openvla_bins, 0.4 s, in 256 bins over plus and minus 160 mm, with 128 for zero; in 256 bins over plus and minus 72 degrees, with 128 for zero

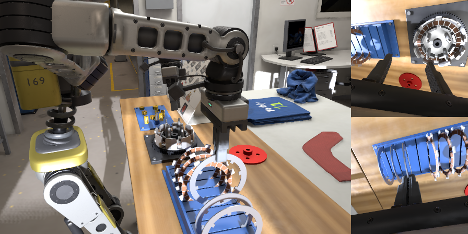R 88 73 537, 2 93 38, -24 -36 90, 1. L 1 -36 874, 12 99 11, 12 -12 99, 66. Base. Camera 468, -2 -93 -37

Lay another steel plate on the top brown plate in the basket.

120 64 126 137 127 130 0 131 119 103 115 137 125 153 128 128 128
